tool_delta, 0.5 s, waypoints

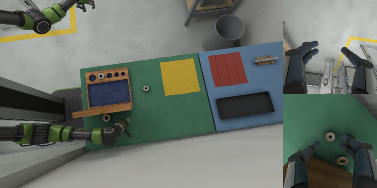R -112 1036 -3, 0 100 0, -68 0 -73, 51, tips 0 -34 145, 12 33 147, -12 34 147. L -400 1014 868, 3 95 30, -98 8 -16, 60, tips 0 39 146, 12 -38 147, -12 -38 147. Base. Camera 1111, 0 98 20, 100 0 0

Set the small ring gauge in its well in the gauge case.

R498500510500500499501i500500500m500500500 L500500500500500500501t500500499i500499499m500499499 B500500500
